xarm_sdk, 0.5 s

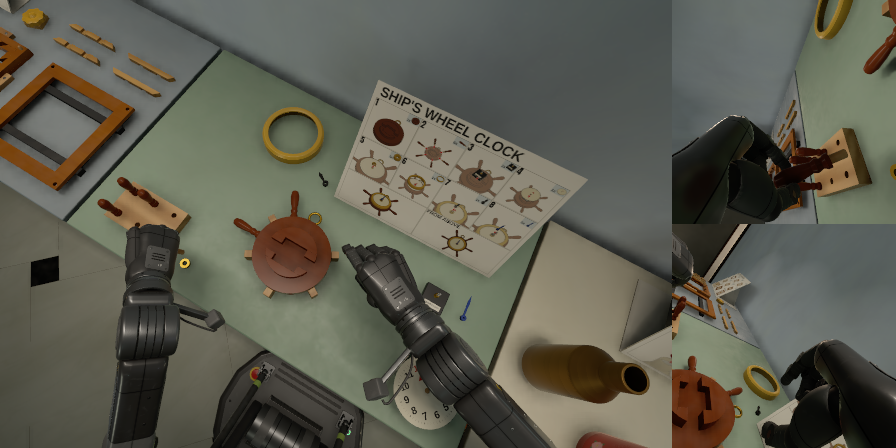R 424 71 205, 28 50 -82, 39 72 58, 29, tips 15 16 124, 15 77 126, 6 44 74, -10 40 66, -22 39 60. L 276 417 156, -4 68 -73, -95 -26 -18, 6, tips 15 -32 124, 16 -62 125, 7 -45 63, -10 -42 56, -22 -42 51. Base. Camera 285 68 788, 30 11 -95, 49 -87 6
right.set_servo_cartesian([423.7, 70.9, 204.7, 144.9, 0.2, 151.7])
right.set_gripper_position(255)
right.move_thumb(15.3, 16.5, 124.4)
right.move_index(15.1, 77.1, 125.6)
right.move_middle(6.0, 43.5, 74.1)
right.move_ring(-9.7, 40.1, 66.4)
right.move_little(-21.5, 39.0, 59.9)
left.set_servo_cartesian([276.3, 417.5, 155.7, -166.0, 40.8, -65.4])
left.set_gripper_position(53)
left.move_thumb(15.4, -32.2, 124.0)
left.move_index(15.7, -61.6, 125.2)
left.move_middle(6.7, -44.8, 62.7)
left.move_ring(-10.3, -42.2, 56.0)
left.move_little(-21.9, -41.7, 51.2)
base.move(0.0, 0.0, 0.0)

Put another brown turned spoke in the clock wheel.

right.set_servo_cartesian([423.4, 71.2, 204.8, 144.9, 0.2, 151.7])
right.set_gripper_position(258)
right.move_thumb(15.2, 15.8, 124.6)
right.move_index(15.1, 77.2, 125.6)
right.move_middle(6.0, 43.0, 74.3)
right.move_ring(-9.7, 39.5, 65.9)
right.move_little(-21.4, 39.1, 59.8)
left.set_servo_cartesian([269.1, 370.7, 133.4, -166.6, 22.4, -53.0])
left.set_gripper_position(0)
left.move_thumb(16.3, -43.6, 120.9)
left.move_index(17.4, -51.6, 122.0)
left.move_middle(6.6, -44.9, 62.8)
left.move_ring(-10.6, -42.5, 55.8)
left.move_little(-21.5, -41.7, 51.2)
base.move(0.0, -0.1, 0.0)
